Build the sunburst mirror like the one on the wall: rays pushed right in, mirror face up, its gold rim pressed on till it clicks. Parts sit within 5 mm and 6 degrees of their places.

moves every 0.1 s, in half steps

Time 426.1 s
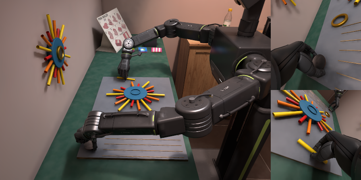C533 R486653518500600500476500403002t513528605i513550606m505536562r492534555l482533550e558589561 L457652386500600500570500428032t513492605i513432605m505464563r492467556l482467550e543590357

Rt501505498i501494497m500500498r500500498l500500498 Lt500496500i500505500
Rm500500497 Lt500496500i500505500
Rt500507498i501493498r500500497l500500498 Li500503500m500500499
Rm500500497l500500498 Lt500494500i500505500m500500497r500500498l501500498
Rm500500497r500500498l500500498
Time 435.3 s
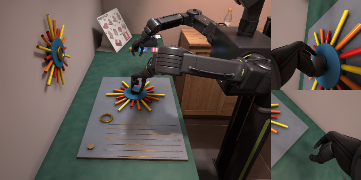C533 R503624542500600500400500501012t512522604i513557605m506537562r492534556l482533550e592577579 L501645475470591472570500428031t512492604i512434605m505463553r491464548l481465544e531571402

Lt500502500i500498500
Lt500502500i500498500
Lt501505500i500493500m500500501r500500501l500500501
Lt501505500i500492500m500501505r500502503l500501503
Lm500500505r500502505
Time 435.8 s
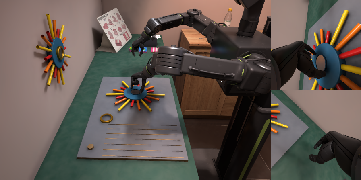C533 R503624542500600500400500501012t512522604i513557605m506537562r492534556l482533550e592577579 L502645475470591472570500428039t512497604i512426605m505463556r491466550l481466545e531571402

Lt500501500m500500505l501501504
Lm500500504r500500503l501501503
Lm500500504r500499503
Lr500500502
Lr500500502l500500501
L502496498
L502494498
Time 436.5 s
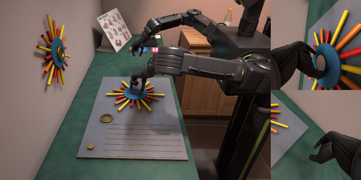C533 R503624542500600500400500501012t512522604i513557605m506537562r492534556l482533550e592577579 L501645475470591472570500428041t512497604i512425605m505463562r491466555l482467549e531571402

L502492498
L502488498
L500486498
L500488498
hold
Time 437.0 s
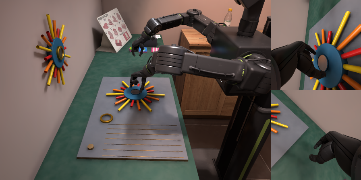C533 R503624542500600500400500501012t512522604i513557605m506537562r492534556l482533550e592577579 L501643475470591471570500428041t512497604i512425605m505463562r491466555l482467550e531570402

hold
hold
L497490492500498500500t500503500i500497500
L490480481502492498500t500507500i500493500
L470476454507480493500i500494500e503486462
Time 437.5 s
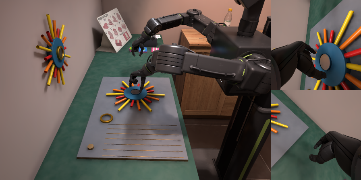C533 R503625542500600500400500501012t512522604i513557605m506537562r492534556l482533550e592577579 L500641473472592471571500430047t512501604i512420605m505463562r491466555l482467550e531569401

L449480428513468489500e503492442
L431486404519456484500e503502425
L420492391523450484500e507510415
L415498383525446486500e509516417
L415502379527444488500e511520421
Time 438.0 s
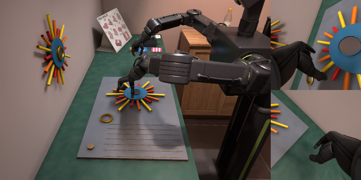C533 R503625542500600500400500501012t512522604i513557605m506537562r492534556l482533550e592577579 L486640454490597479590500456051t512504604i512418605m505463562r491466555l482467550e532569386

L417506379527444490500
L417510379527444492500
L422516384528448494500
L428522394526452496500
L449528420518464498500
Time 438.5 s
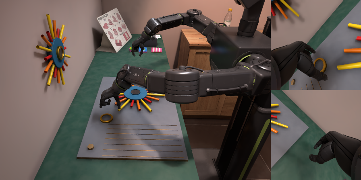C533 R503624542500600500400500501012t512522604i513557605m506537562r492534556l482533550e593577579 L470643431500600496600499491051t512504604i512418605m505463562r491466555l482467550e535575372

L469528448512478501500
L486520475506488501500
L495510488
Le498500504
hold
